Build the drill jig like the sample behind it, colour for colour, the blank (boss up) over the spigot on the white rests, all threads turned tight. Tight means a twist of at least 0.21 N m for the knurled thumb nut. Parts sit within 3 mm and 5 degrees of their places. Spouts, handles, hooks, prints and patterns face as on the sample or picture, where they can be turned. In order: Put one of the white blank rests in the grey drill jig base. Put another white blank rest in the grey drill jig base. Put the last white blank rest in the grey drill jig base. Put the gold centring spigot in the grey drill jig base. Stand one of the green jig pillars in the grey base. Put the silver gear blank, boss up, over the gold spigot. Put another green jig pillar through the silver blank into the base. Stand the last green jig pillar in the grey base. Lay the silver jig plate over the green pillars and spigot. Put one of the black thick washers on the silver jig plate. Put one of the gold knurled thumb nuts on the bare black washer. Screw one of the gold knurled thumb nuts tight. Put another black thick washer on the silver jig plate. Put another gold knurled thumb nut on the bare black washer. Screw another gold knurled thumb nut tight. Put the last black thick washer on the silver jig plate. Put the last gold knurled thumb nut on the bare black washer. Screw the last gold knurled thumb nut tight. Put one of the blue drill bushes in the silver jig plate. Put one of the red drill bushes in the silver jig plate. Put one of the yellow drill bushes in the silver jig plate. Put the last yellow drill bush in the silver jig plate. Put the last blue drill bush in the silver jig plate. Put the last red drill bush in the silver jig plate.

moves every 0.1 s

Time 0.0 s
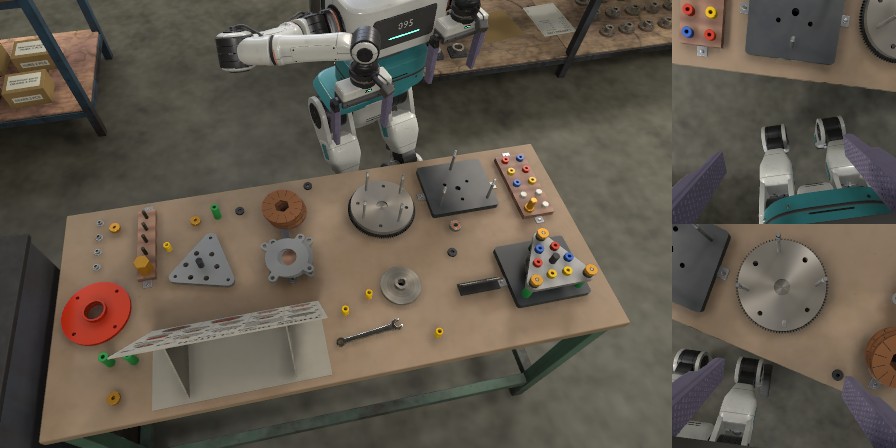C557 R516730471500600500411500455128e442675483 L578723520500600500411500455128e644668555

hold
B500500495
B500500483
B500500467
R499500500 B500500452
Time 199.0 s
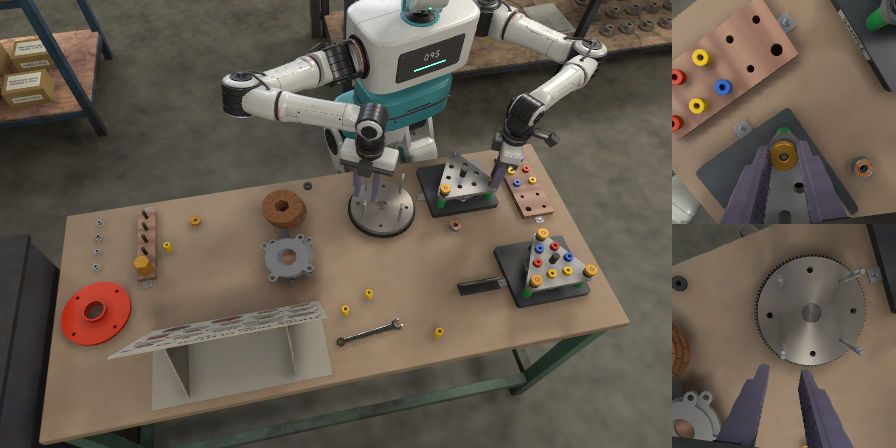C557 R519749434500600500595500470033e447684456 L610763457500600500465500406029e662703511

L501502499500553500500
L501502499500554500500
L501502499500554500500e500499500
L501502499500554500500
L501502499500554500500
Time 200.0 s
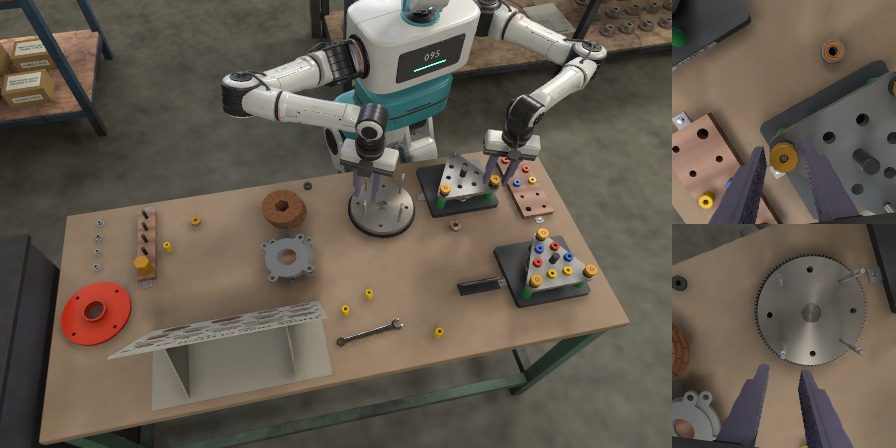C557 R519749434500600500595500470033e447684456 L610764457500600500401500517040e662704511

hold
L501499500500499500500
L501499500500493500500
L501500500500483500500
L500500501500468500500
L500500501500456500500
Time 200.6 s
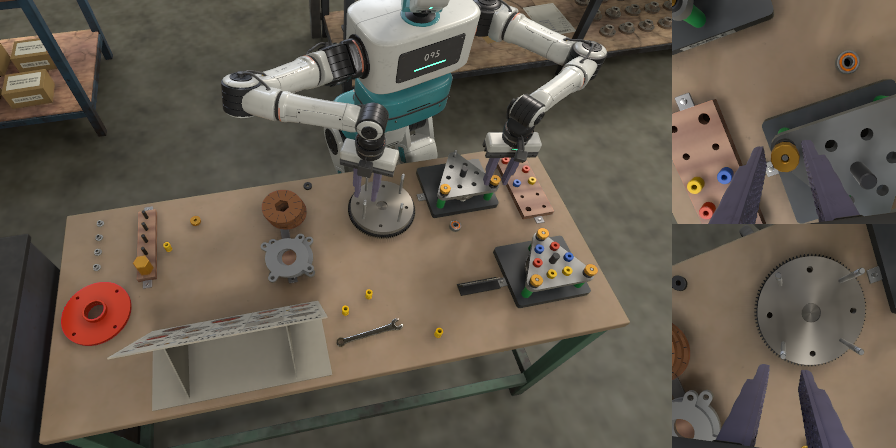C557 R519749434500600500595500470033e447684456 L611763457500600500400500490040e662704511

L500500500500451500500
L500500500500450500500
L500500500500449500500
L500500500500449500500
L500500500500450500500e500494501
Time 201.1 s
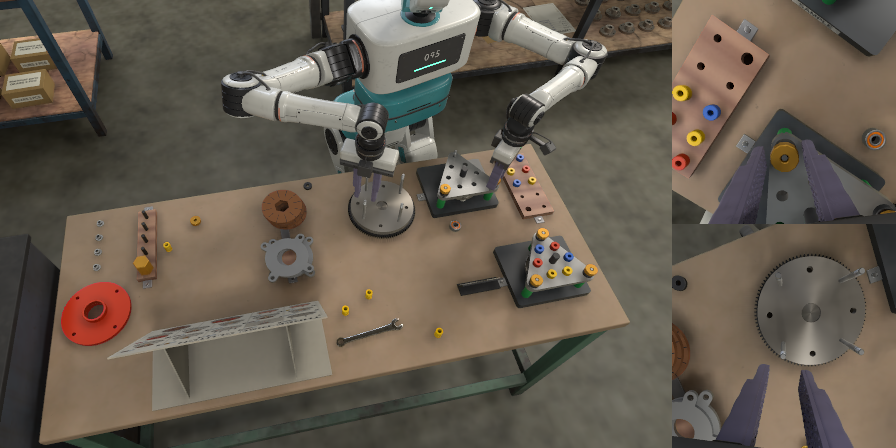C557 R519749434500600500595500470033e447684456 L611763457500600500450500414040e662703511

L500500500500450500500
L500500500500449500500
L500500500500449500500
L500500500500450500500
L500500499500450500500
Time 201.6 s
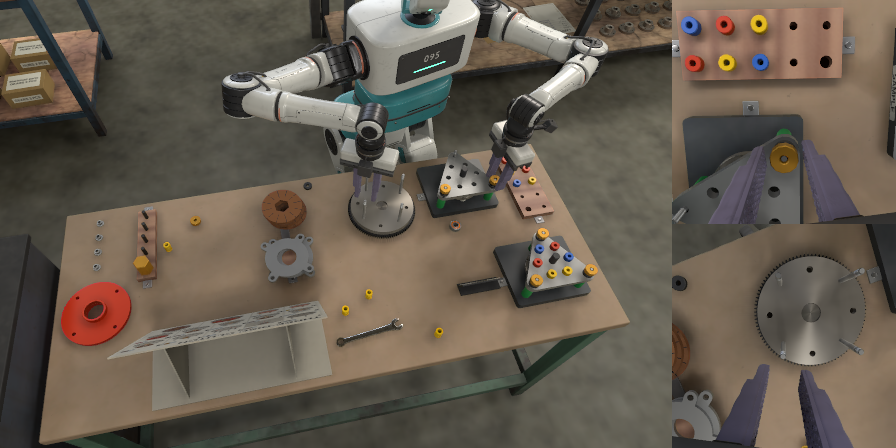C557 R519749434500600500595500470033e447685456 L611764457500600500541500409040e662701511

L500500500500449500500
L500500500500449500500
L500500500500450500500
L500500500500450500500
L500500500500449500500
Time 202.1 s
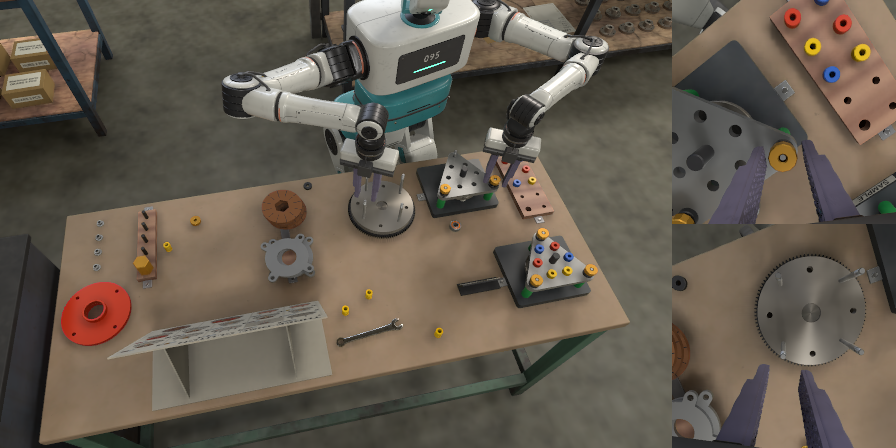C557 R519749434500600500595500470033e447685456 L611763457500600500598500481040e662701511

L500500500500449500500
L500500500500450500500
L500500500500450500500
L500500500500449500500
L500500500500449500500
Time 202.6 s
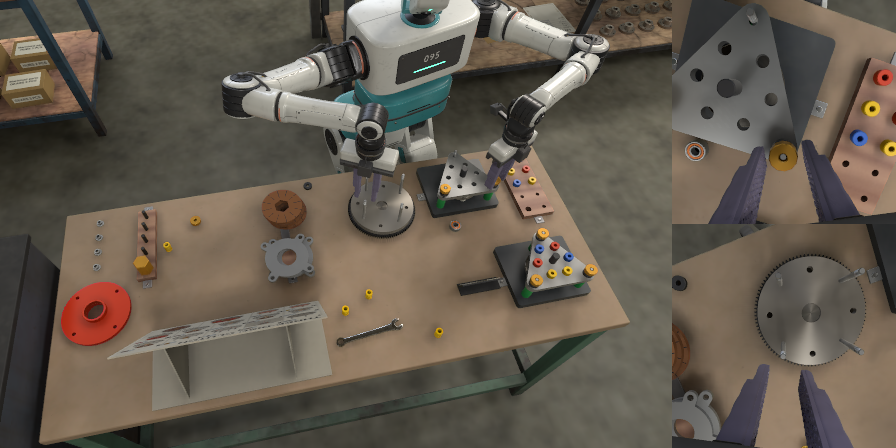C557 R519749434500600500595500470033e447685456 L611764457500600500572500569040e662700511

L500500500500450499500
L500500500500450499500e499494499
L500500500500449500500
L500500500500453500500
L500501500500471500500
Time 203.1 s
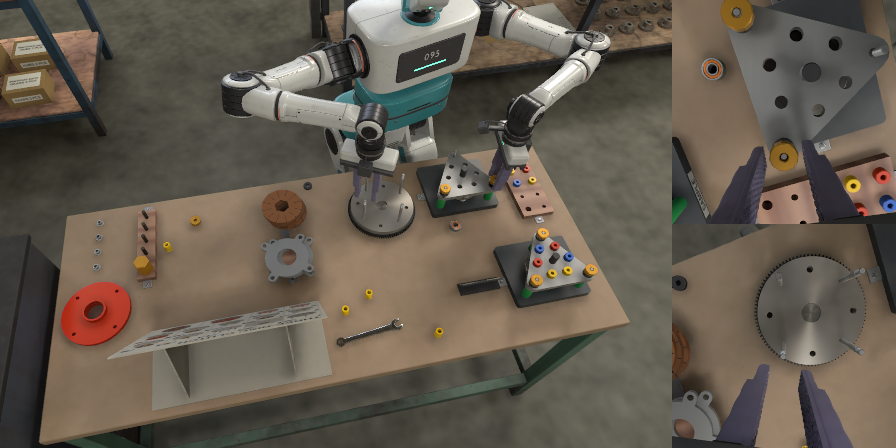C557 R519749434500600500595500470033e447684456 L611764457500600500488500599040e662697511

L500500500500489500500
hold
L500500500500500500460
hold
hold
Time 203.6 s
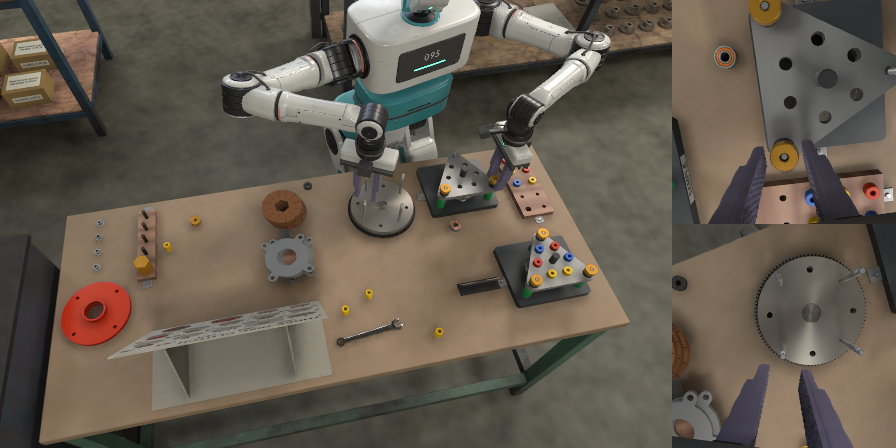C557 R519749434500600500595500470033e447684456 L611764457500600500478500597037e662697511

hold
hold
hold
L500500500500504500500
L500500500500522500500
L500500500500542500500
